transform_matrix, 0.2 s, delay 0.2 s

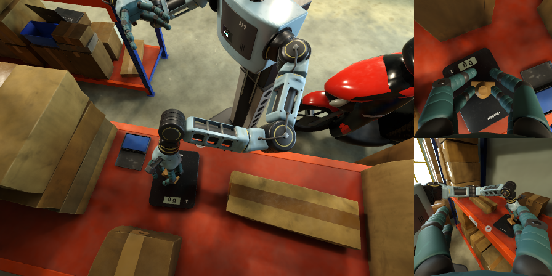R 425 -59 343, -13 98 -17, 99 13 1, 112, tips 19 -66 131, 19 66 131, -19 66 131, -19 -66 131. L 621 286 115, 43 19 -88, 40 -92 0, 21, tips 19 19 131, 19 -19 131, -19 -21 132, -19 22 132. Camera 581 489 771, -22 -33 -92, -83 56 0
right matrix: -0.035 0.991 -0.127 0.425 0.163 0.131 0.978 -0.059 0.986 0.014 -0.167 0.343; gripper: 0.112; thumb: 0.019 -0.066 0.131; index: 0.019 0.066 0.131; middle: -0.019 0.066 0.131; ring: -0.019 -0.066 0.131
left matrix: 0.810 0.402 0.427 0.621 0.353 -0.916 0.192 0.286 0.468 -0.005 -0.884 0.115; gripper: 0.021; thumb: 0.019 0.019 0.131; index: 0.019 -0.019 0.131; middle: -0.019 -0.021 0.132; ring: -0.019 0.022 0.132

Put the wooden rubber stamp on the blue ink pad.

right matrix: -0.036 0.991 -0.126 0.426 0.163 0.131 0.978 -0.059 0.986 0.015 -0.167 0.343
left matrix: 0.811 0.402 0.426 0.621 0.353 -0.916 0.192 0.286 0.467 -0.006 -0.884 0.125; gripper: 0.022; middle: -0.019 -0.015 0.130; ring: -0.019 0.015 0.130
